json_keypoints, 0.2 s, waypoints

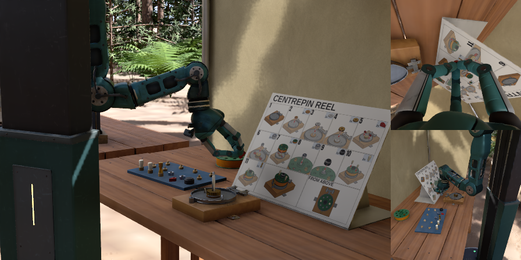R 268 -334 116, 35 -61 -71, 56 -47 68, 0, tips 0 -6 150, 9 5 151, -8 4 151. Base. Camera -1225 -934 477, 88 43 -18, 44 -90 1
{"arm": {"points": [226.0, -261.0, 201.7, 262.4, -329.0, 109.2, 273.9, -338.6, 123.0], "thumb": [0.0, -6.3, 149.9], "index": [9.1, 5.3, 150.6], "middle": [-7.6, 4.4, 150.7]}, "base": [0.0, 0.0, 0.000]}

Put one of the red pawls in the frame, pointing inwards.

{"arm": {"points": [212.6, -272.4, 201.2, 241.6, -345.7, 110.2, 256.9, -351.3, 121.8], "thumb": [0.0, 1.2, 145.5], "index": [-3.9, -2.2, 142.4], "middle": [4.7, -2.9, 142.4]}, "base": [0.0, 0.0, -0.001]}
